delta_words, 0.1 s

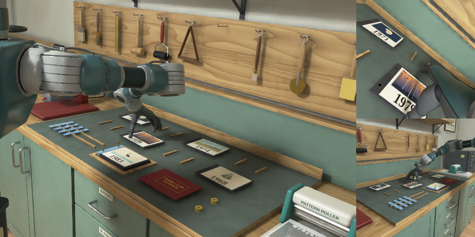R -116 553 1485, -2 100 5, 68 -2 74, 96, tips 13 -13 122, 24 127 113, 4 127 121, -15 127 113, -28 77 109. Base. Camera 612, 2 31 95, 100 -6 0

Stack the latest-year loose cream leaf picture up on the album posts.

R left 1 down 7 near 1 tipaway 0t500500500i500500500m500499500r500500500l499501500 B500500500
